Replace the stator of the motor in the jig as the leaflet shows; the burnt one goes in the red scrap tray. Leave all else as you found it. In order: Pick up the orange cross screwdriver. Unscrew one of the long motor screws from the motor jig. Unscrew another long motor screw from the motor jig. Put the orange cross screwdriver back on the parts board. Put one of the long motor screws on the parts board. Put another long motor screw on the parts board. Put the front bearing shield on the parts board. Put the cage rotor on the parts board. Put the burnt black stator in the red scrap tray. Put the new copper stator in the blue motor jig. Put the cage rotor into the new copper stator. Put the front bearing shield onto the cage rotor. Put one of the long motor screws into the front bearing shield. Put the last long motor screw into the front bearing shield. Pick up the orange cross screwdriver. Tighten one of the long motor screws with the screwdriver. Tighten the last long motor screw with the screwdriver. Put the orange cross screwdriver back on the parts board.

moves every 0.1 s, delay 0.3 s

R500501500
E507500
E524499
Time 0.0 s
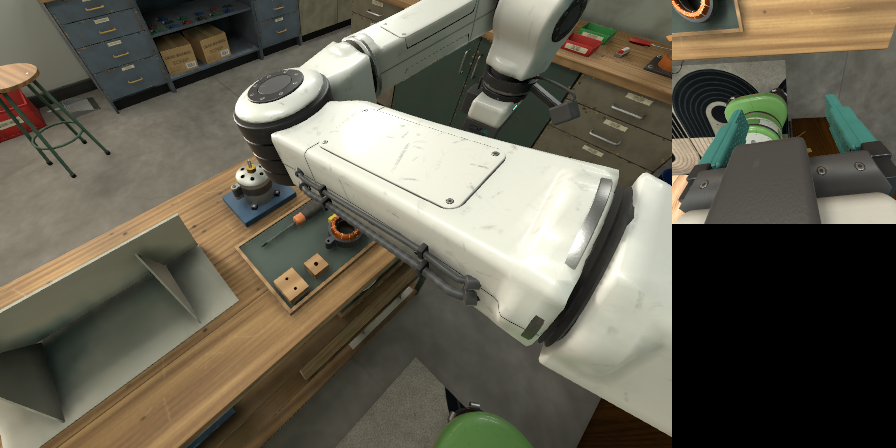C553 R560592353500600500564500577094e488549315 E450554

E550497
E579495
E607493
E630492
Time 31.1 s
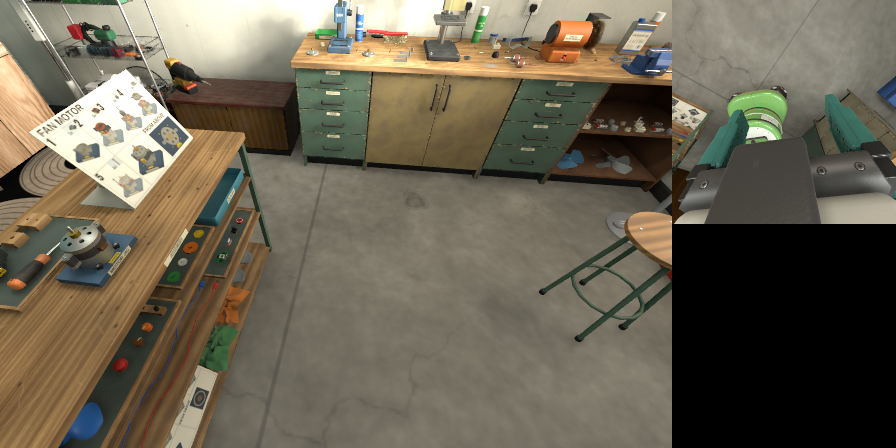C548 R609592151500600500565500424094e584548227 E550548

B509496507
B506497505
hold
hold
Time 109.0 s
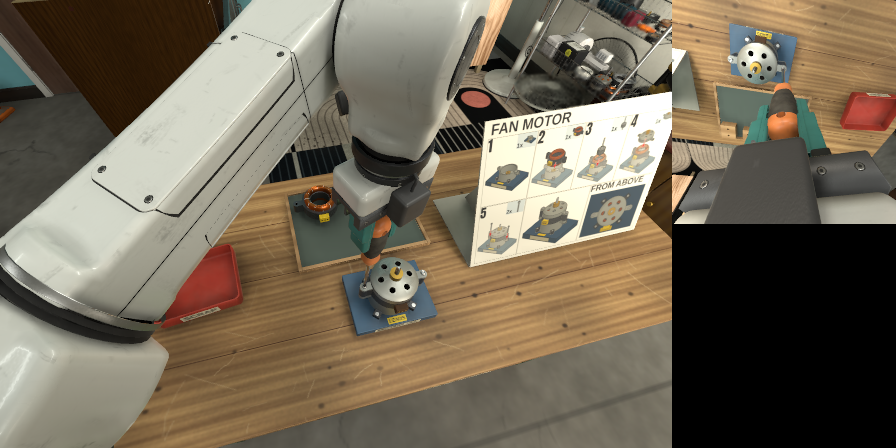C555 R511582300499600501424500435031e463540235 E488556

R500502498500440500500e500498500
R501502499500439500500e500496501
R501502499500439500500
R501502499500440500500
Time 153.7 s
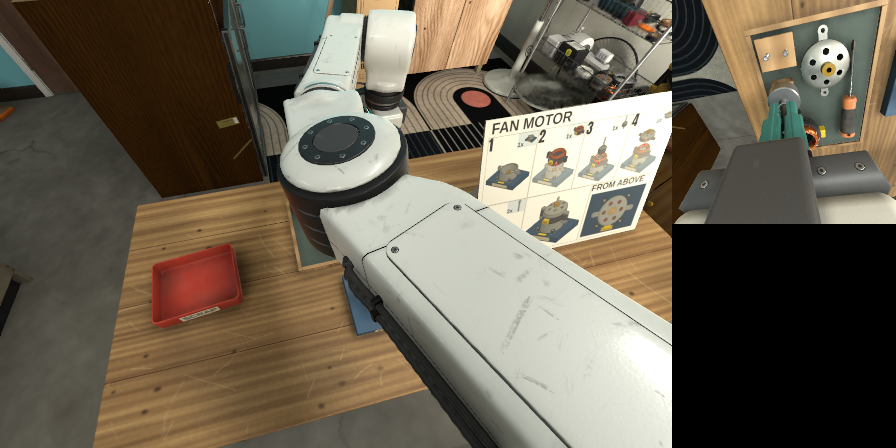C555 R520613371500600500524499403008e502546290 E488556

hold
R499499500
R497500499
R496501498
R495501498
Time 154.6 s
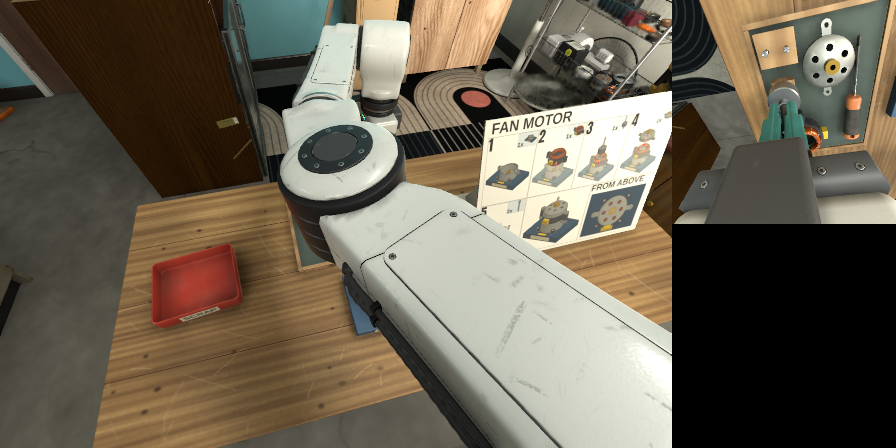C555 R518616370500600500524500403008e502548290 E488556

R495501499
R497502500
R499504500
R500505499
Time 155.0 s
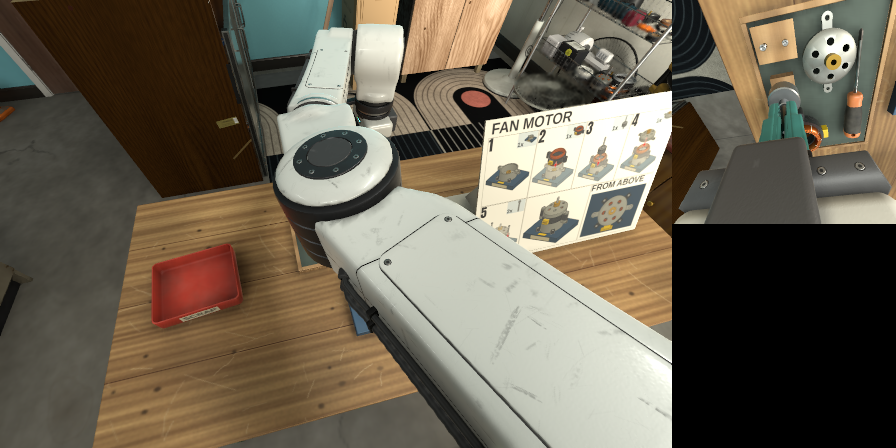C555 R516617370500600500525500403008e501548289 E488556

R499505499
R499504500
R500504500
R501505500
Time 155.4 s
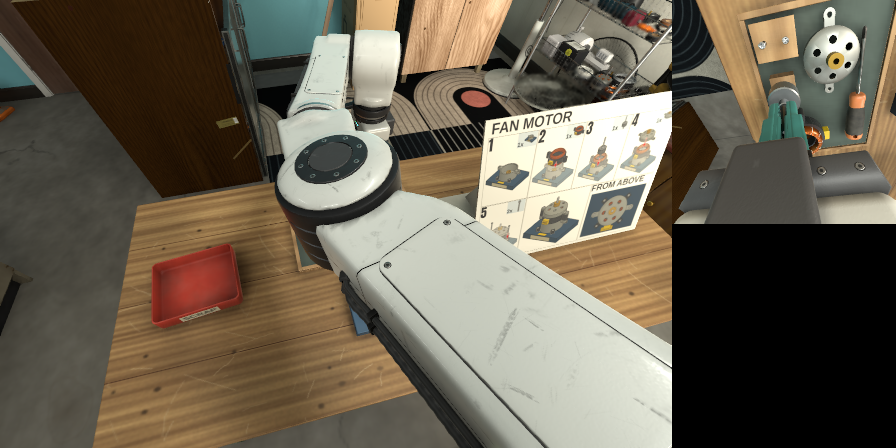C555 R515619370500600500525500403008e501549289 E488556

R500505499
R500504499
R499502500
R500501500
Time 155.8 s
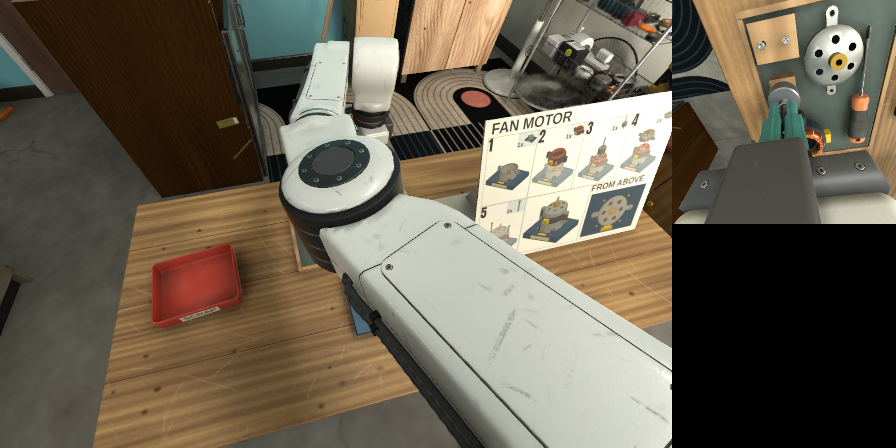C555 R515622370500600500525500403008e502551289 E488556

R500499500
hold
hold
hold
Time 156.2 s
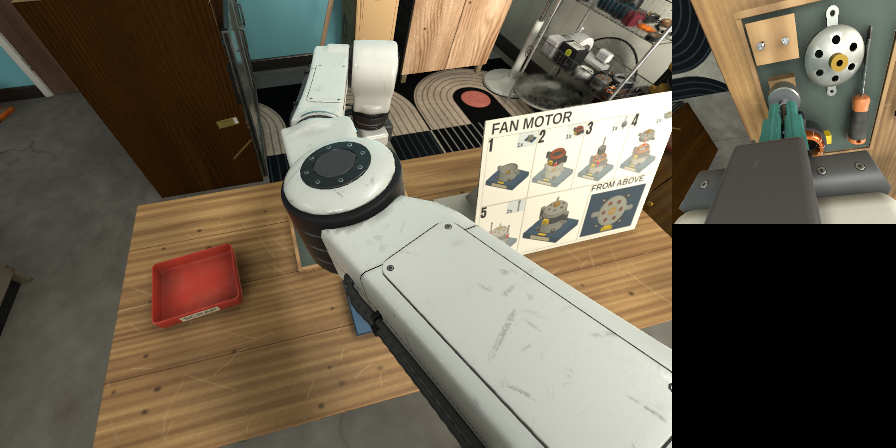C555 R515622370500600500525500403008e502551289 E488556

hold
hold
R500500500500500500514
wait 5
R500492500
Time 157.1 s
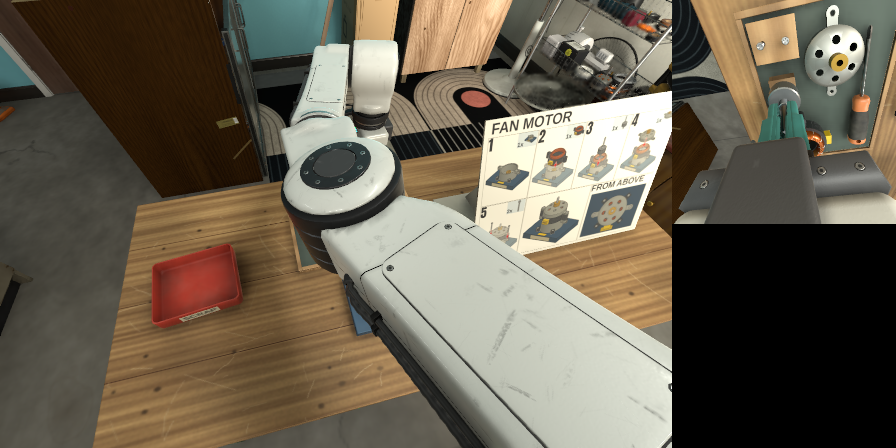C555 R515622370500600500525500403018e502551289 E488556

R500477500
R500463496500499500540
R502457489500497500540
R504464477500493500540
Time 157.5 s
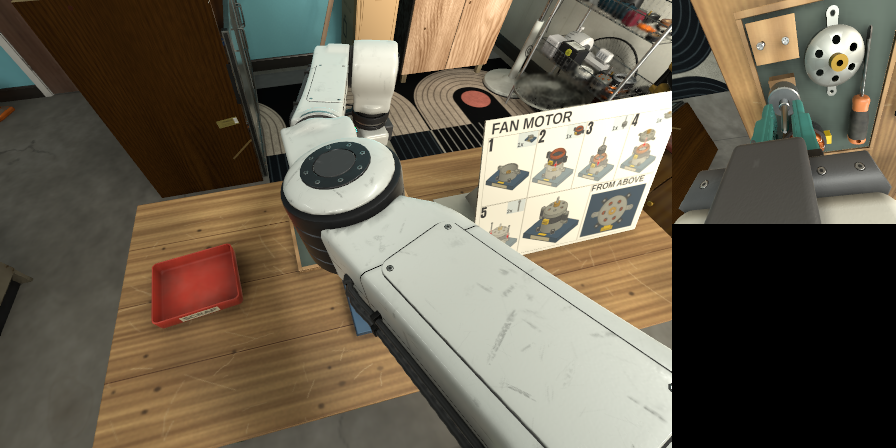C555 R515620370500600500525500403022e501550289 E488556

R506483461500487500540e467498472
R507500448500483500540e464508464
R508506443499481500540e467514460
R509506442499481499540e473516462
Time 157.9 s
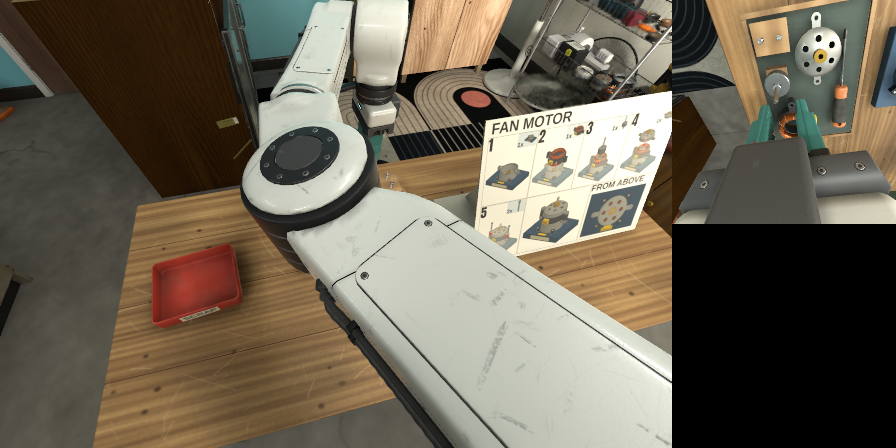C555 R516606365500600500530500405034e495545285 E488556

R509506443499481499533e476515462
R509506443499481499500e480515463
R510506443499481500500e483516463
R509505443499481500500e485516462
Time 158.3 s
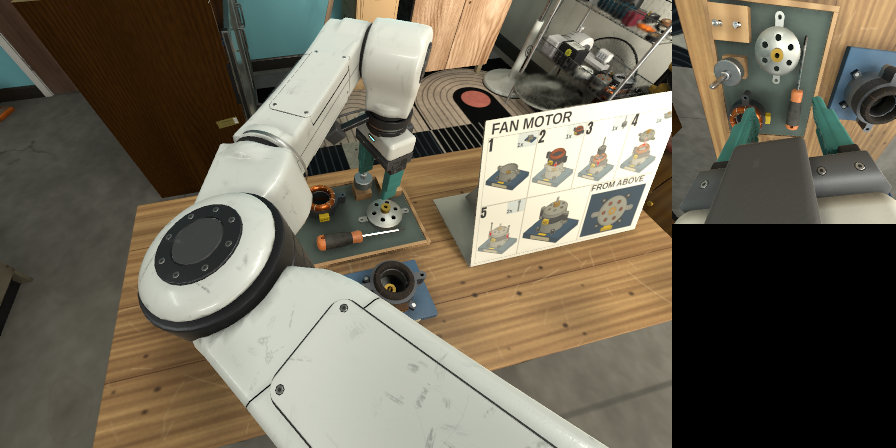C555 R519606343500600501553501415070e481550269 E488556

R509506442499481499500e488517462
R508508449499484499500
R506514463499488499500
R504516479499493500500
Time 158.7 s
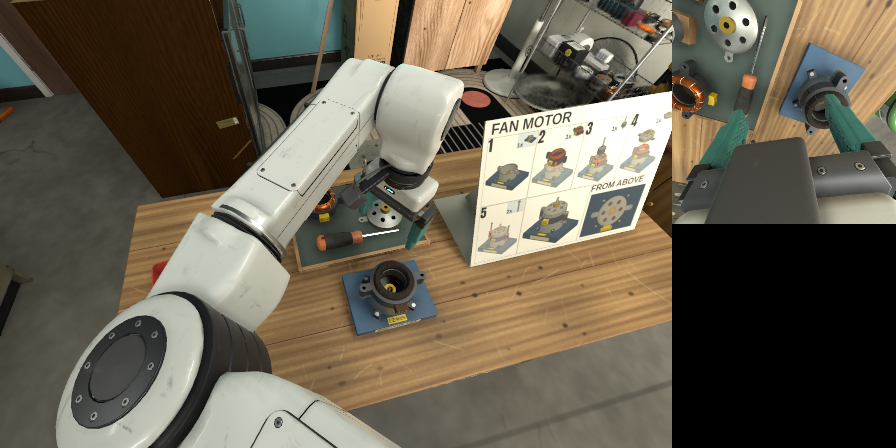C555 R523609319499600501574501433094e473556253 E488556

R502514491499497500500
R502509497
hold
hold
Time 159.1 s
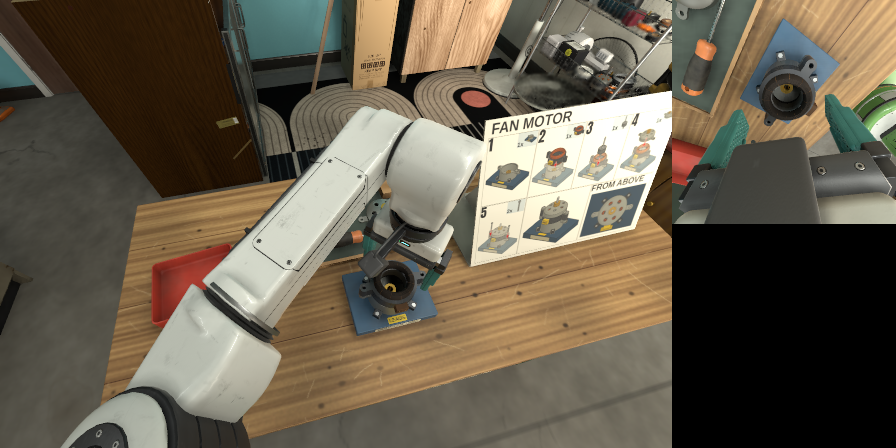C555 R525613304500600501585501447094e471562241 E488556

hold
R499510500
R499521500
R500526500
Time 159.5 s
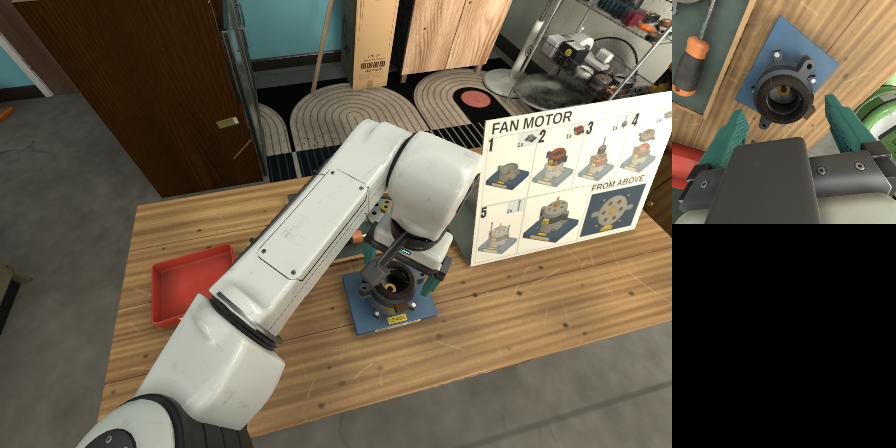C555 R526616303500600500585500448094e471564241 E488556

R501523500
R500517500
R500511499
R500505500
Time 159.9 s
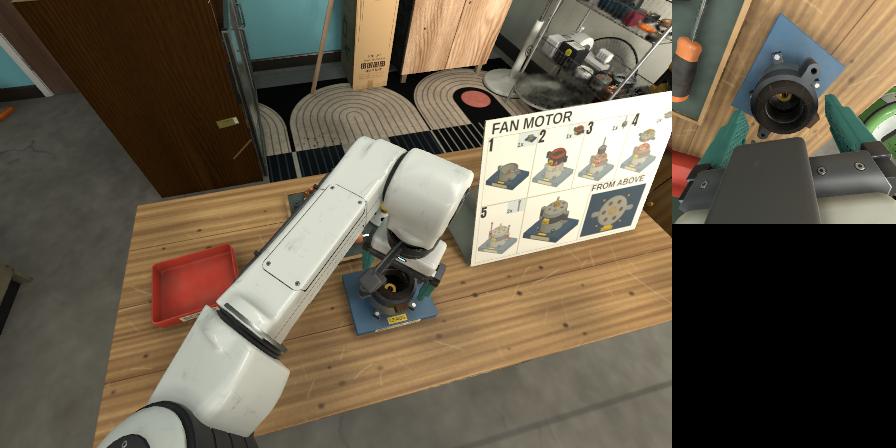C555 R525624303500600500585500448094e473568239 E488556

hold
hold
R500499500500500500460
R500499500500500500460
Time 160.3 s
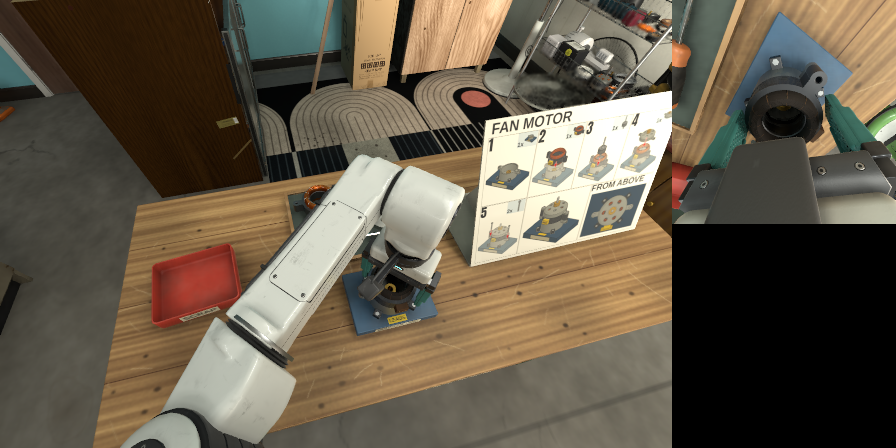C555 R525628303500600500585500448094e474570238 E488556

R500500499500500500460
R500500499
hold
R500499500500500500460
R500499500500500500490
R500499500500500500490
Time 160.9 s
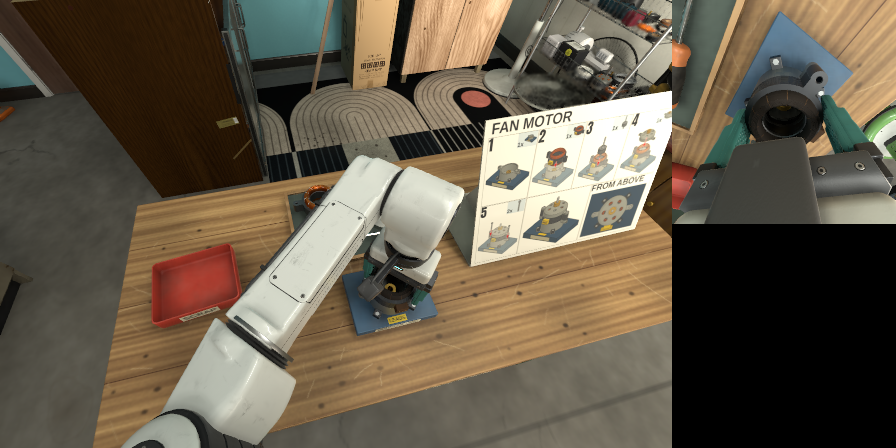C555 R525628303500600500585500448084e474570238 E488556

R500499500500500500490
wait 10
R500486500
R498474500e494485504
R487468501
R474470502500499500500
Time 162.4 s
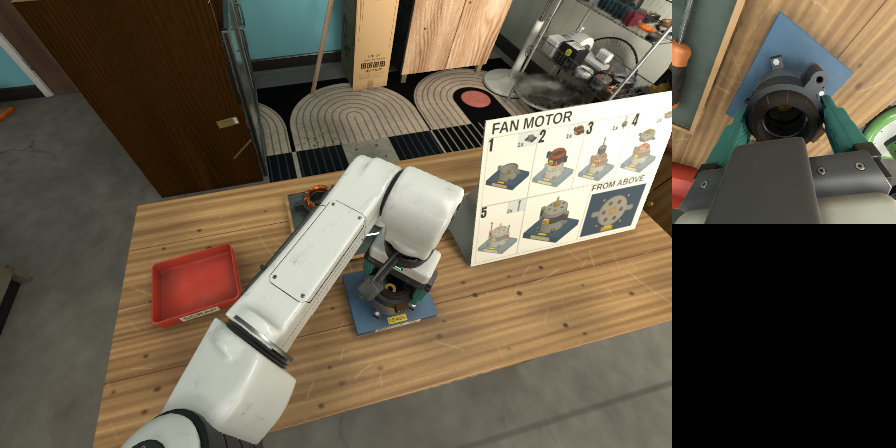C555 R525628303500600500585500448084e474570238 E488556

R458482503500498500500
R448494504500498500500
R442502504500498500500
R442502504e493491480
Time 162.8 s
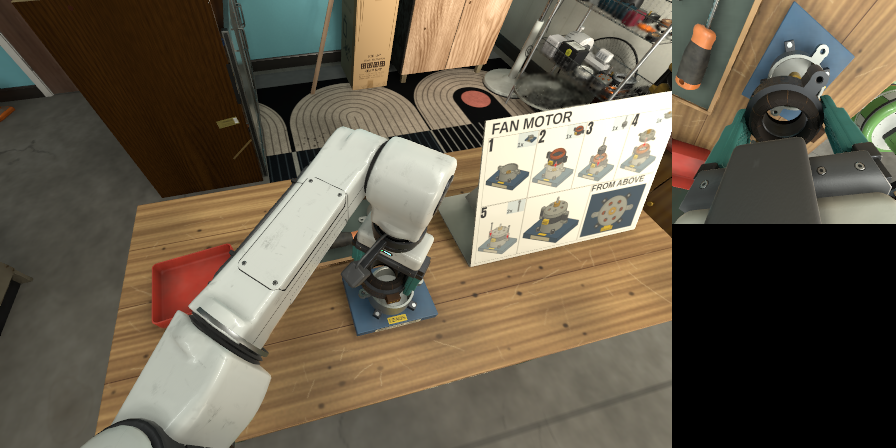C555 R515616304500600500586500449084e469562235 E488556

R442502504500498500500e494490484
R442501504e495490489
R442501504500498501500e496492492
R442501504500498501500e497493496
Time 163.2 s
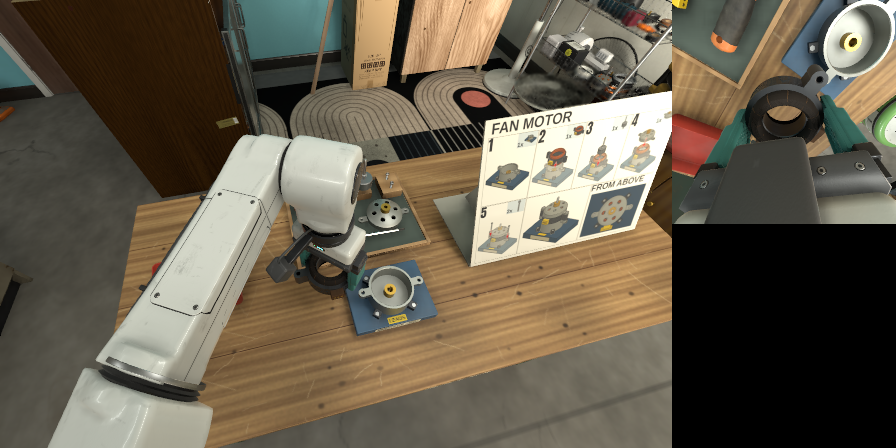C555 R494618305501600500587499450084e467560228 E488556

R442502505501498501500e498493500
R442502505501498501500e498493504
R443502505500498500500e499493509
R443501505500498500500e500493514
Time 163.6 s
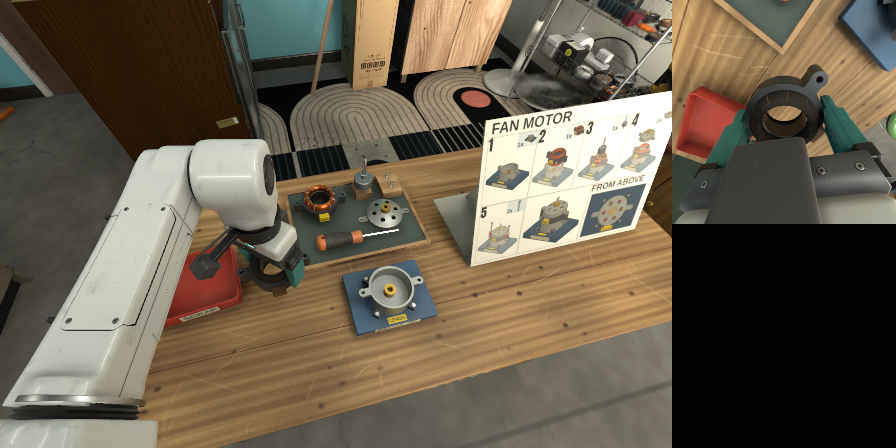C555 R466620307500600500588499453084e465556224 E488556

R442501504500498501500e501493518
R444502505e502492522
R457508504500499501500e504498523
R472512503e505501518
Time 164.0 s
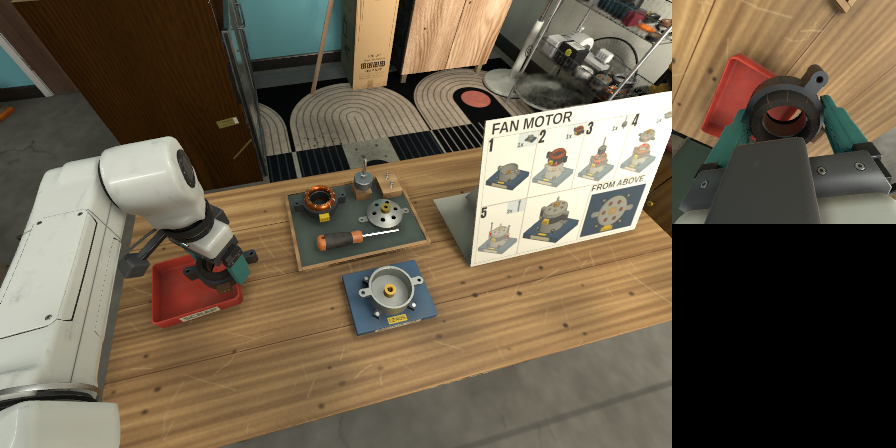C555 R442621308501600500590499456084e465554230 E488556

R487512502e504503511
R495509501e502502506
hold
hold
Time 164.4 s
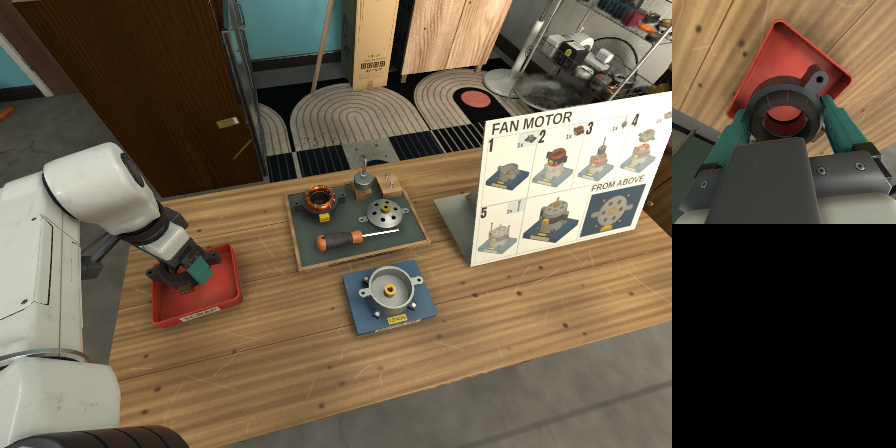C555 R429626309500600500590500456084e467554238 E488556

hold
R501498500
hold
R501503499
R500513498
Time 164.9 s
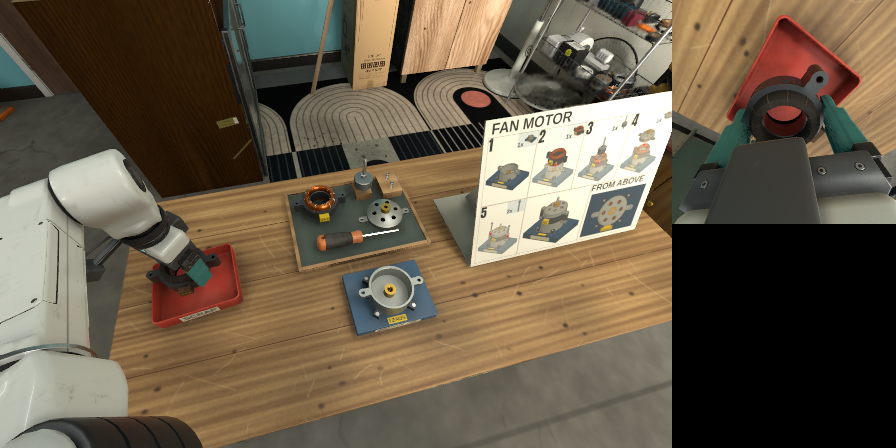C555 R428628310500600500590500456084e467554238 E488556

R500520498
R500521499
R500517499
R500512500
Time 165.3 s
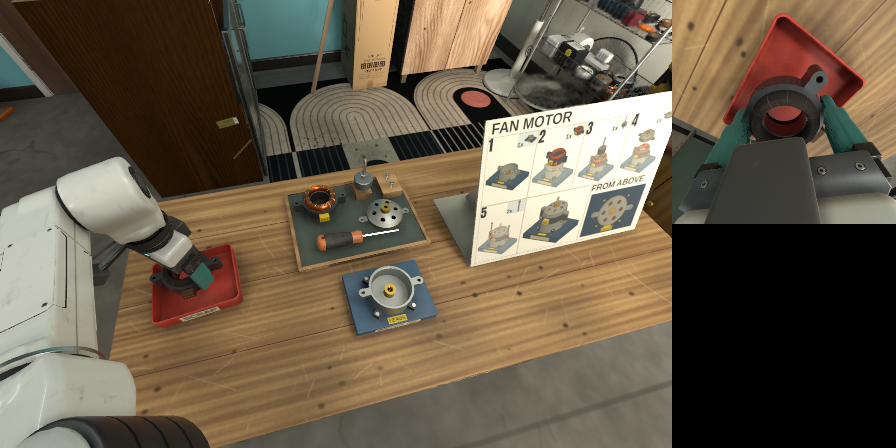C555 R429633309500600500590500456084e468557239 E488556

R501506500
hold
hold
R500501500500500500510
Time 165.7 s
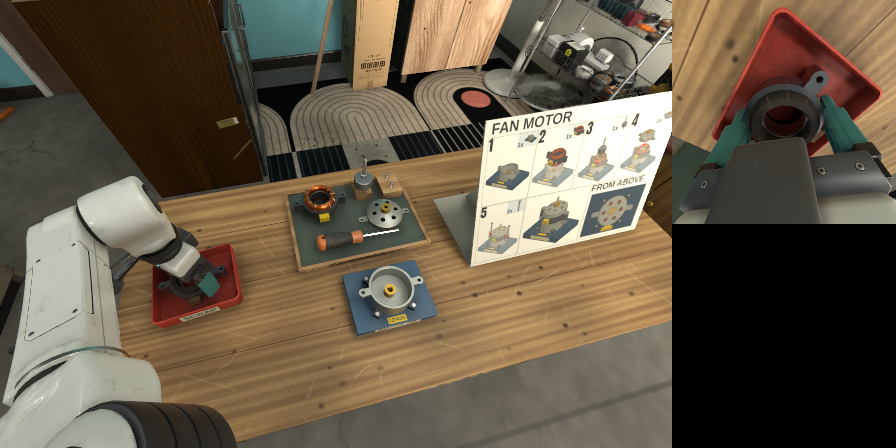C555 R429639309500600500590500456084e470560240 E488556

hold
hold
hold
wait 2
R501497499
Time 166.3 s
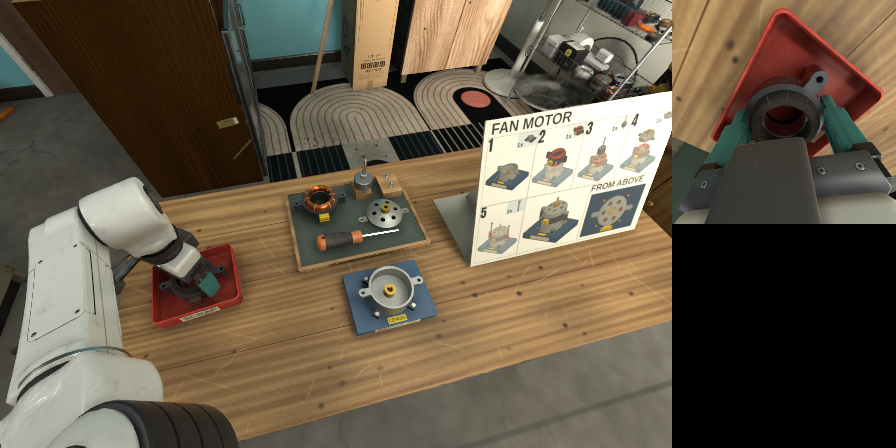C555 R428639309500600500590500456089e470560240 E488556

R500484499
R501470501
R506460505
R515461511e493480497
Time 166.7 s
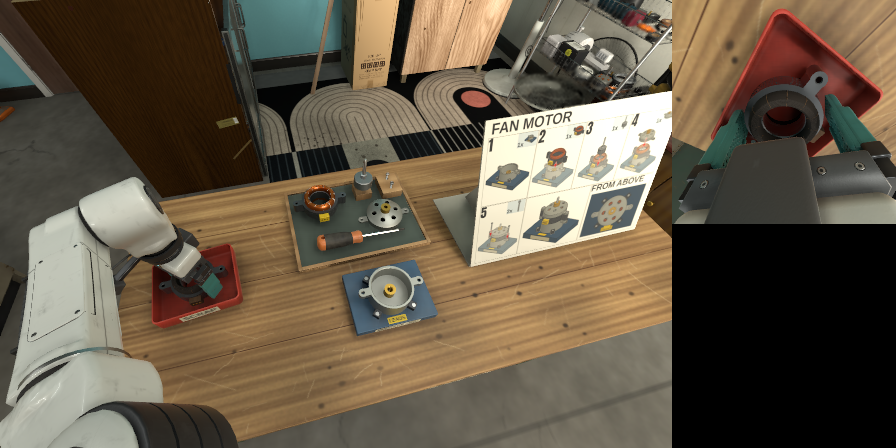C555 R429637309500600500590500456094e469559239 E488556

R527473521500501500500
R538488529
R545497534500502499500
R544497534500502499500
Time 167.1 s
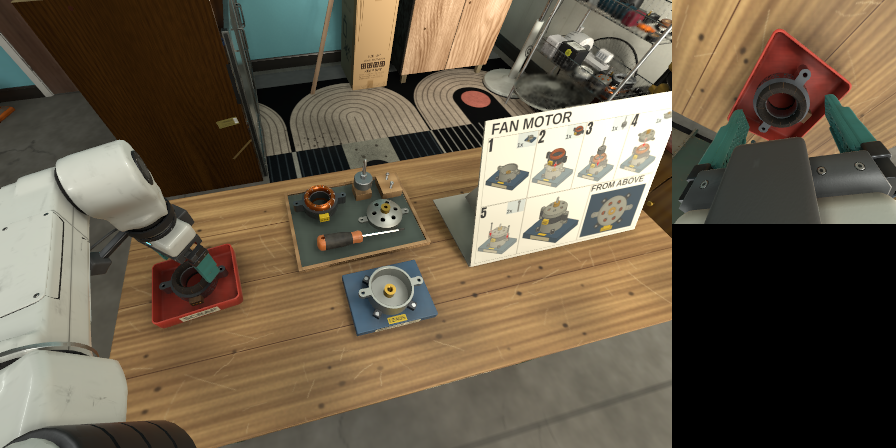C555 R434623314499600500590501456094e467553238 E488556

R544497534500502500500e509499526
R544496534500502500500e510496528
R544496534500502500500
R544496534500502500500
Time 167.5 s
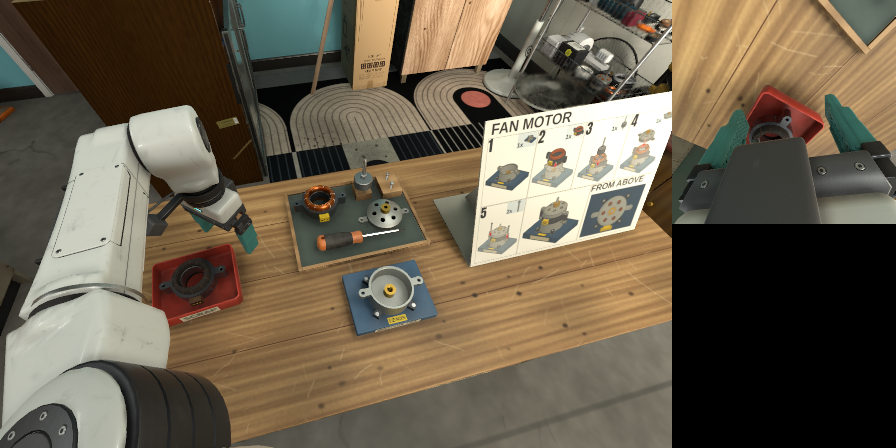C555 R453621328500600500589500454094e470553248 E488556

R544496534500502500500
R544496534500502500500
R543497534500502500500e521495533
R542498532500502500500
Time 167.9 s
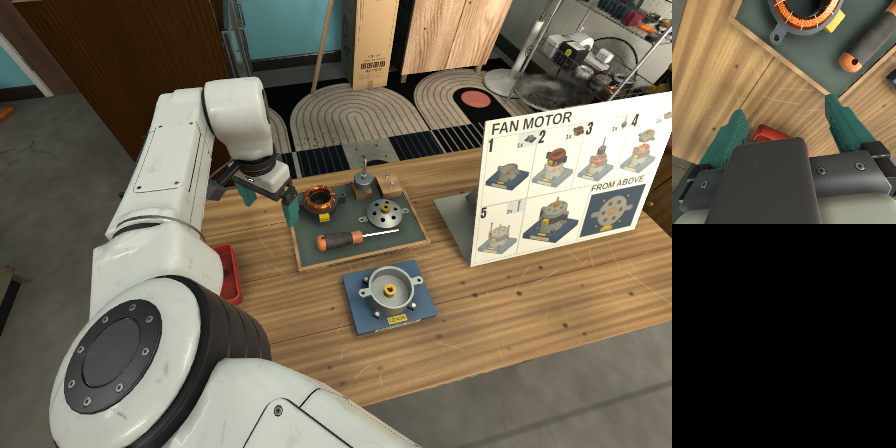C555 R469620341500600500587500451094e474553257 E488556

R532504525
R520510516
R509512507
R503509502501501500500
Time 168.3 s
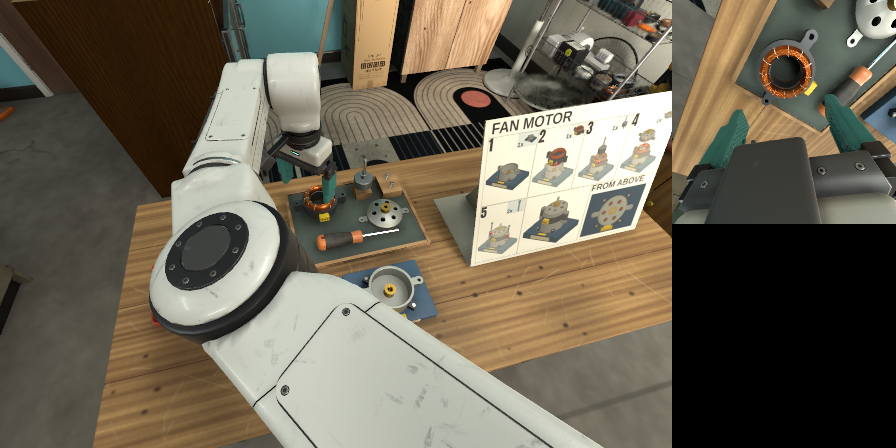C555 R486619355500600499586500449094e483551271 E488556

R500506500
hold
hold
hold
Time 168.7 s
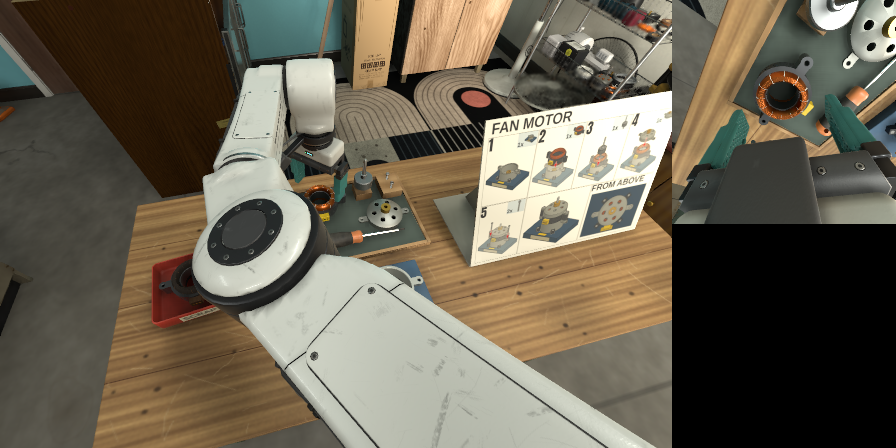C555 R490624357500600500586500448094e488553276 E488556

R500511500
R500522501
R500528501
R500526501
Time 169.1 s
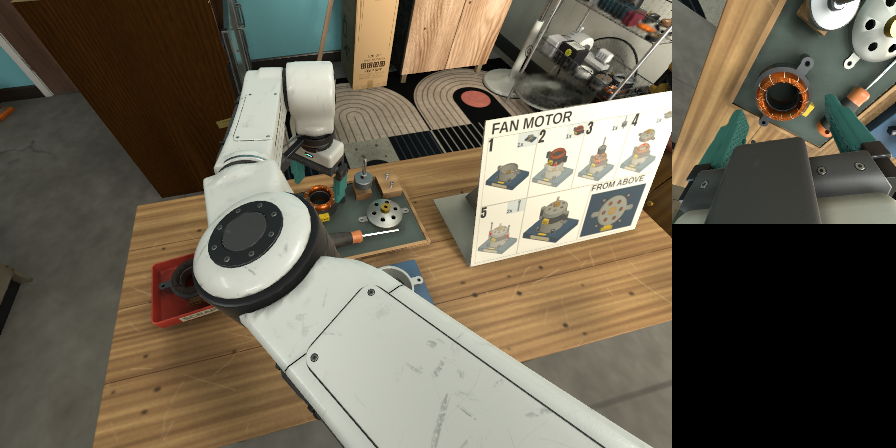C555 R490624358500600500586500448094e488554276 E488556

R500520501500499500500
R500513500
hold
R500501500
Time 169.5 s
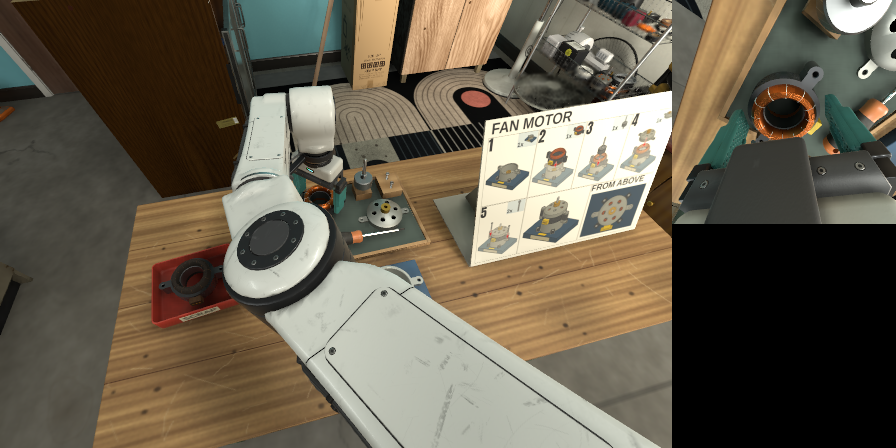C555 R490635358500600500586500449094e491558277 E488556

hold
R500500500500500500460
R500500500500500500460
R501499500500500500460
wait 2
R499500499500500500460
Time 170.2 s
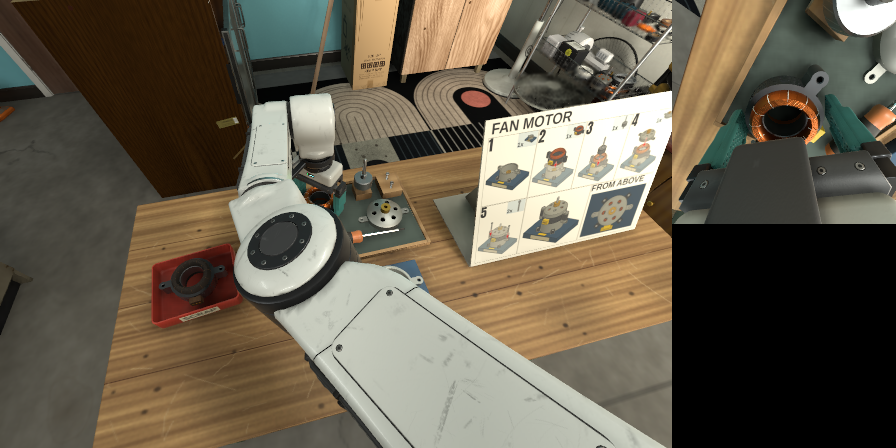C555 R490638358500600500586500449094e493560278 E488556

R500500499500500500490
R500500499500500500490
R500500500500500500490
hold
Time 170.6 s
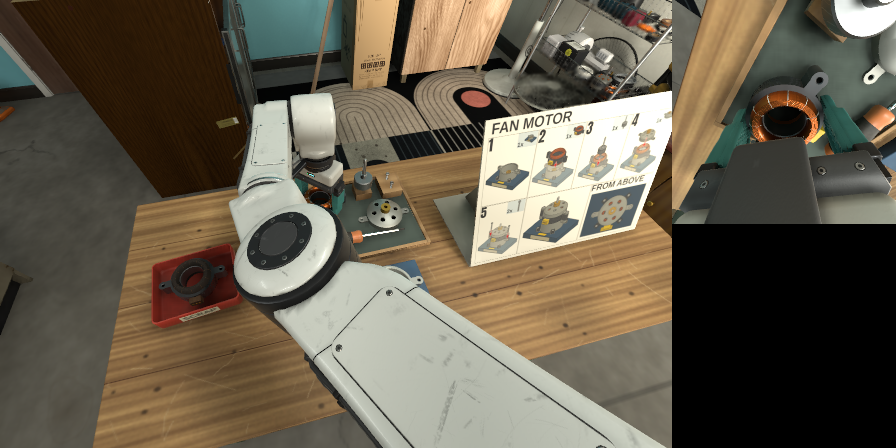C555 R490638358500600500586500449084e493560278 E488556

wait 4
R500486500
R501471498e488485495
R505459493e480480487
R511459483
R519471470
R526483459
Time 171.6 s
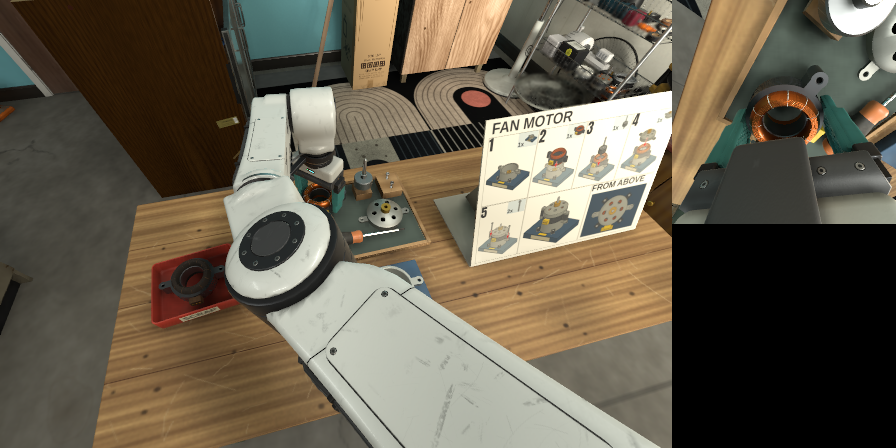C555 R490633358500600500586500449084e491558277 E488556

R530491454
R530492454500501499500e482505469
R530493453e484504470
R530492453e487505472
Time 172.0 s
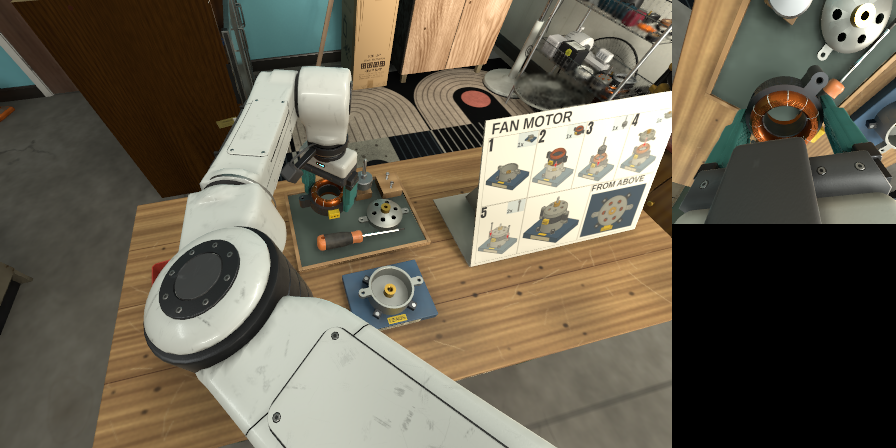C555 R497621346499600500586501449084e480555266 E488556

R531492453e490506474
R530492454e492505477
R530492454e494505479
R529493456e495505482
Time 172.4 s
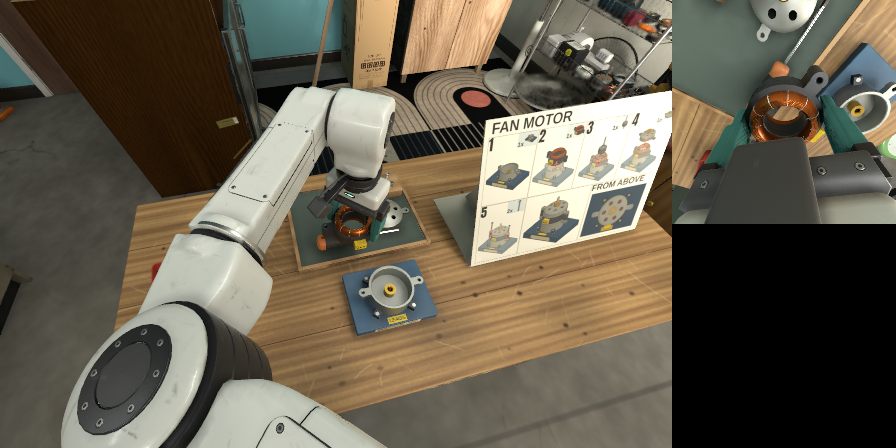C555 R511618325500600501586501448084e473558250 E488556

R523501466
R514509479
R507510490
R503507497
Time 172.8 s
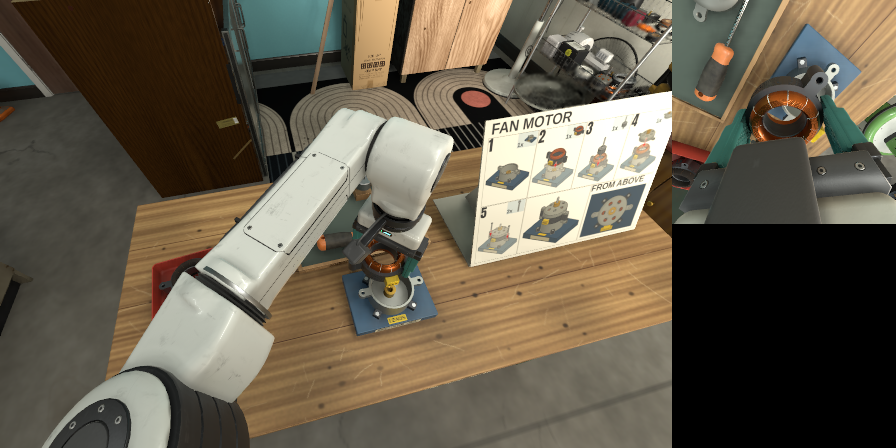C555 R522617308500600501586500448084e471560243 E488556

R500503499
R500500500
hold
hold
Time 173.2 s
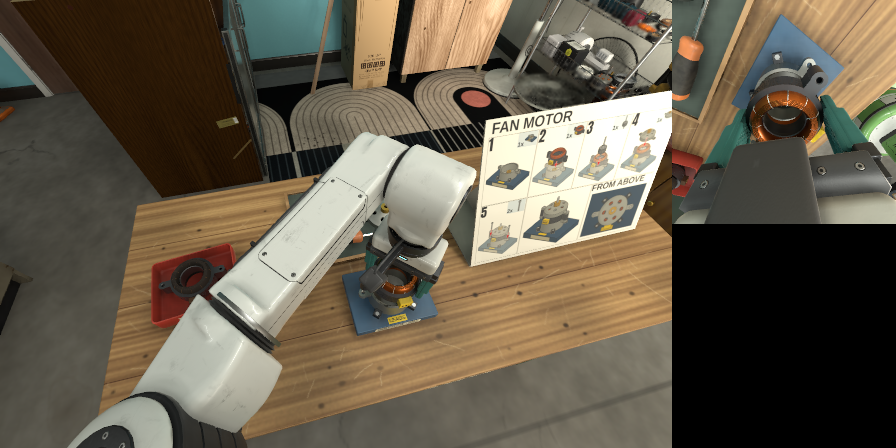C555 R525621303500600500586500448084e471563240 E488556

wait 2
R500500500
R500503500
R500504500
R500504499
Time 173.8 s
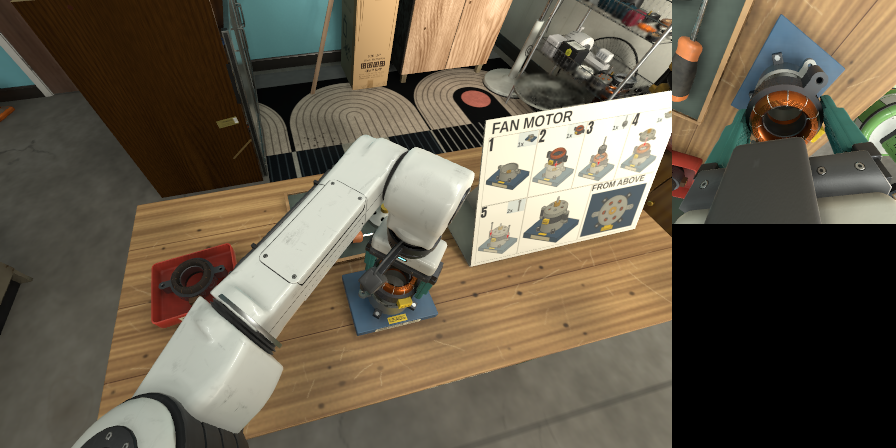C555 R525621303500600500586500448084e471563240 E488556

R500504499
R500504500
R501503500
R501503500
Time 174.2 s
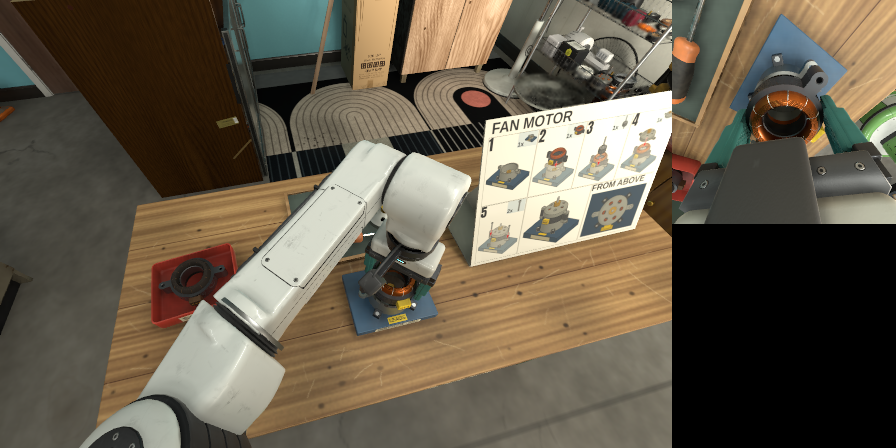C555 R525624303500600500586500448084e471565240 E488556

R500504500
R500504500
R500504500
R500502500
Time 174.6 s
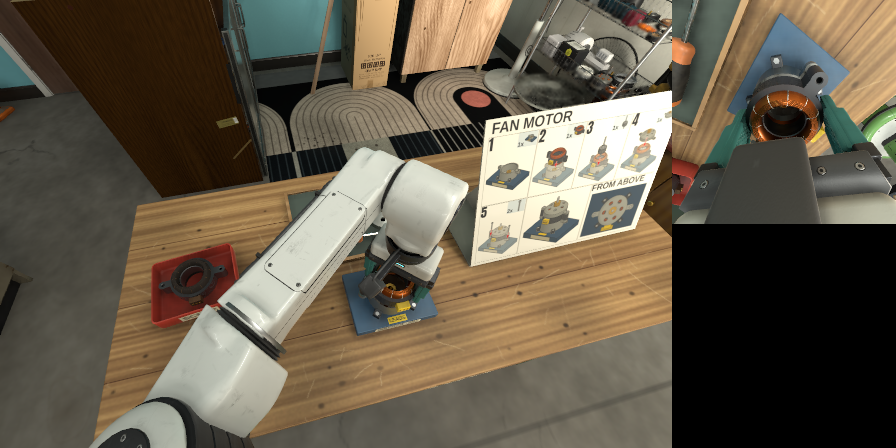C555 R526626303500600500586500448084e472566240 E488556

hold
hold
R500498500
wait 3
R500500500500500500510
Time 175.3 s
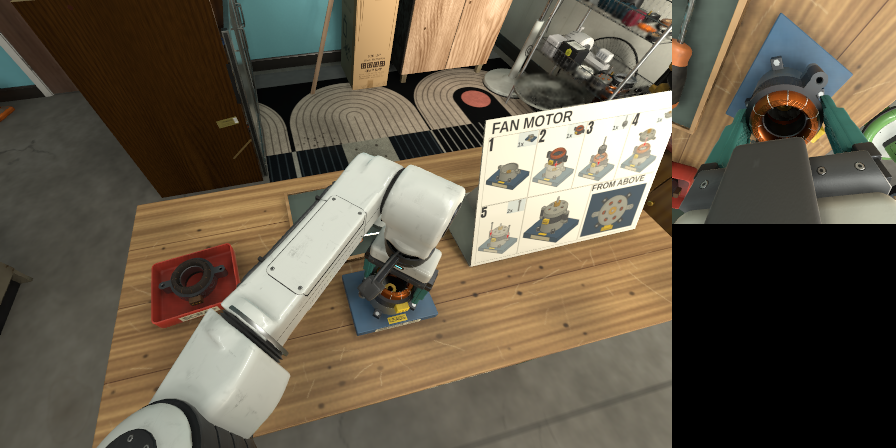C555 R525628303500600500586500448084e472567239 E488556

hold
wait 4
R500495499
R500482499
R500469502500501500460
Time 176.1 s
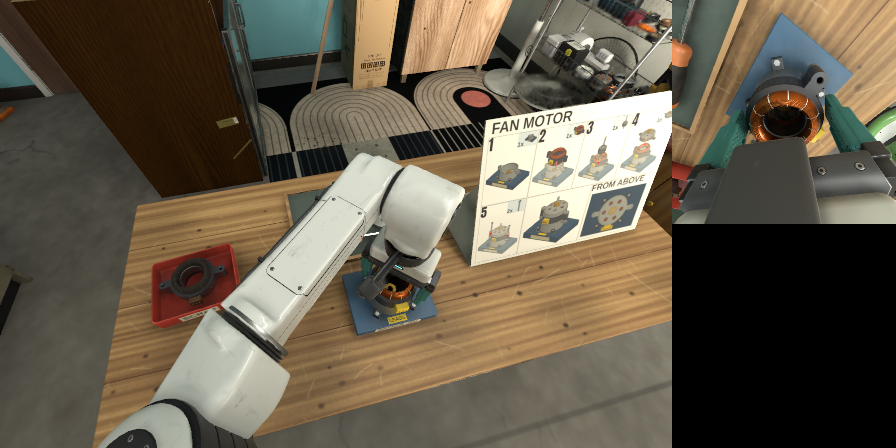C555 R525628303500600500586500448094e472567239 E488556

R499462511500504500460
R497463522500508500460
R494475538499513500500
R493488549500516500500e509480537
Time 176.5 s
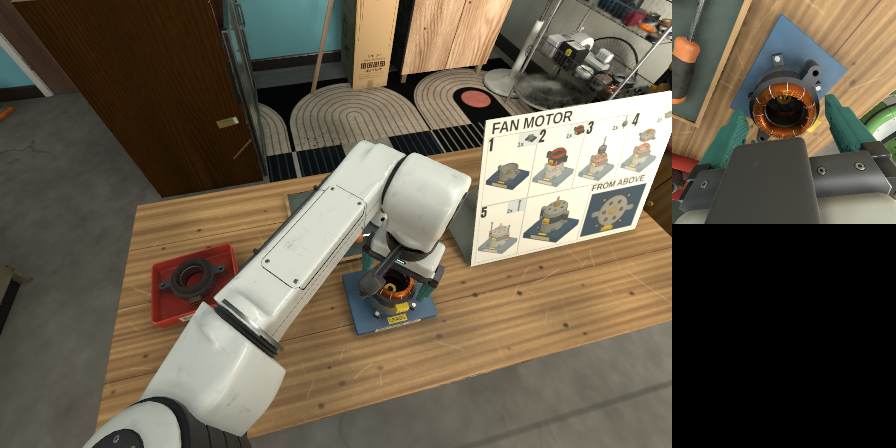C555 R525621303500600500585500448094e471564240 E488556

R492494555500518500460
R491494556501519500460
R492494556501519500460
R492494555501518501500
